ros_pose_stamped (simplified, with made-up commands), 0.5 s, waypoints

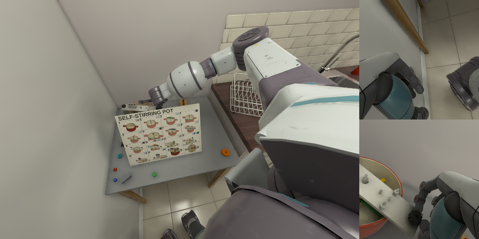R 692 -298 889, 3 -3 -100, 84 -53 4, 0, tips 15 44 132, 36 71 135, 9 55 87. L 80 221 561, -45 -1 -89, -89 0 45, 30, tips 21 -33 153, 30 -83 154, 6 -83 155. Base. Head -36 51. Camera 106 -45 1531, 51 -37 -78, -59 -81 0
right_pose: {position: {x: 0.6921, y: -0.2983, z: 0.8893}, orientation: {x: 0.876, y: 0.482, z: 0.009, w: 0.019}}
right_gripper: {position: 0.0000}
right_thumb: {thumb_x: 0.0149, thumb_y: 0.0443, thumb_z: 0.1324}
right_index: {index_x: 0.0361, index_y: 0.0709, index_z: 0.1347}
right_middle: {middle_x: 0.0087, middle_y: 0.0554, middle_z: 0.0866}
left_pose: {position: {x: 0.0796, y: 0.2214, z: 0.5612}, orientation: {x: 0.690, y: -0.686, z: -0.161, w: 0.165}}
left_gripper: {position: 0.0296}
left_thumb: {thumb_x: 0.0210, thumb_y: -0.0331, thumb_z: 0.1529}
left_index: {index_x: 0.0296, index_y: -0.0829, index_z: 0.1544}
left_middle: {middle_x: 0.0060, middle_y: -0.0833, middle_z: 0.1549}
base: {forward: 0.0000, left: 0.0000, turn_left: 0.000}
head: {pan: -0.628, tilt: 0.891}

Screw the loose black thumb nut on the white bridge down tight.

right_pose: {position: {x: 0.6905, y: -0.2982, z: 0.8896}, orientation: {x: 0.876, y: 0.482, z: 0.009, w: 0.020}}
right_gripper: {position: 0.0106}
right_thumb: {thumb_x: 0.0128, thumb_y: 0.0353, thumb_z: 0.1331}
right_index: {index_x: 0.0364, index_y: 0.0785, index_z: 0.1353}
right_middle: {middle_x: 0.0087, middle_y: 0.0554, middle_z: 0.0859}
left_pose: {position: {x: 0.0794, y: 0.2214, z: 0.5613}, orientation: {x: 0.690, y: -0.686, z: -0.161, w: 0.165}}
left_gripper: {position: 0.0298}
left_thumb: {thumb_x: 0.0210, thumb_y: -0.0329, thumb_z: 0.1530}
left_index: {index_x: 0.0296, index_y: -0.0836, index_z: 0.1546}
left_middle: {middle_x: 0.0060, middle_y: -0.0831, middle_z: 0.1553}
base: {forward: 0.0000, left: -0.0001, turn_left: 0.000}
